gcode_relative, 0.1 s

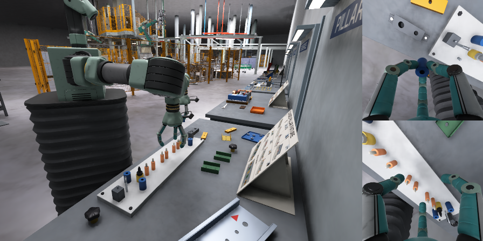R 375 -256 133, 0 0 -100, -50 -86 0, 85, tips 0 -51 147, 44 25 146, -44 25 146. L 554 68 134, 1 -1 -100, 13 -99 1, 21, tips 0 18 146, 16 -9 147, -16 -9 147. Base. Camera 144 -950 492, 34 88 -33, 93 -36 1

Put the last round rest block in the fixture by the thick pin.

T1 G91 G1 X0.0 Y0.0 Z0.0 A0.0 B0.0 C0.0 S85.6
T2 G91 G1 X-15.2 Y-24.1 Z0.1 A0.1 B0.2 C6.4 S6.0
